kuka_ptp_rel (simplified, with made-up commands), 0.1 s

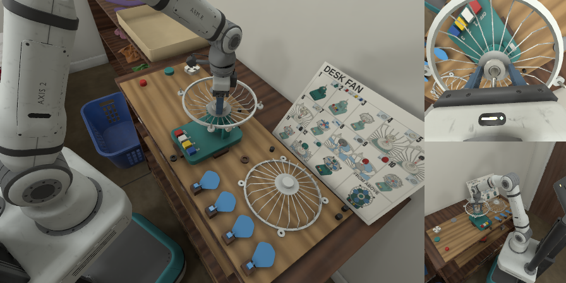R joints 17 24 106 0 51 -139, 544 -146 164, -1 0 -100, 84 54 -1, 59. Torso joints 475. Base. Camera 54 -438 674, 53 34 -78, 57 -82 3

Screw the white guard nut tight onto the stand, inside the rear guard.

PTP_REL {A1 -0.07, A2 0.12, A3 -0.17, A4 -0.14, A5 0.15, A6 -1.00}
